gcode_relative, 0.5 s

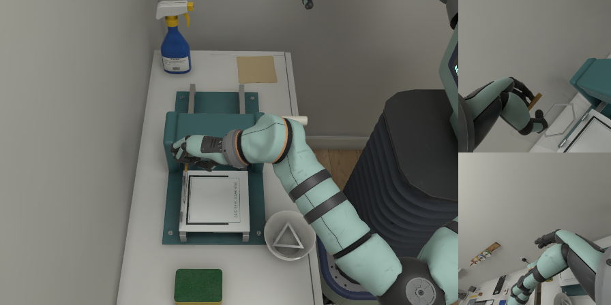R 411 38 497, 10 99 -13, 97 -13 -23, 81, tips 13 -10 103, 18 89 104, 3 90 105. L 646 138 195, 35 -5 -94, -92 15 -35, 12, tips 14 -22 91, 14 -57 92, 6 -37 62. Camera 585 547 840, -2 -56 -83, -100 0 2

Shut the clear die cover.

T1 G91 G1 X-0.8 Y0.2 Z0.2
T2 G91 G1 X-67.9 Y-5.5 Z-48.6 A-0.4 B-3.3 C-2.7 S18.0
T2 M100 (thumb) -0.6 4.8 0.0
T2 M100 (index) -0.5 -5.5 -0.4
